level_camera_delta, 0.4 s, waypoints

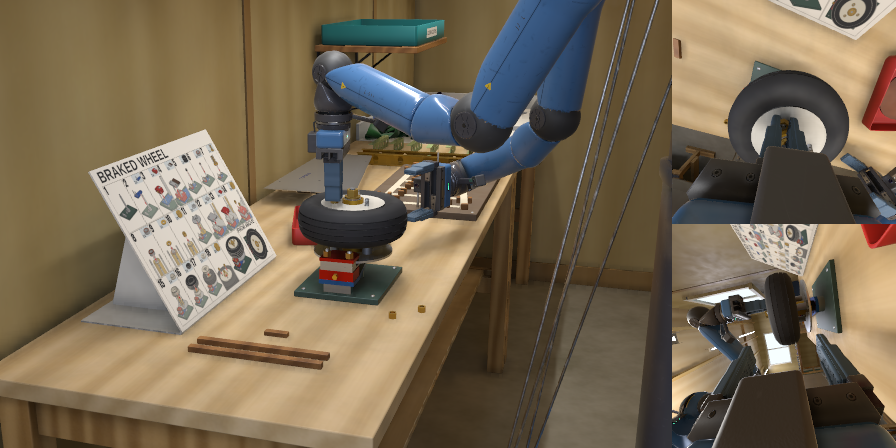R 157 427 1705, -59 0 -80, 0 100 0, 88. L -6 378 1526, 0 100 0, 16 0 99, 12. Camera 556, 0 28 96, 100 1 0

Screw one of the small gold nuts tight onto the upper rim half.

R500500500 L501499499500599500488
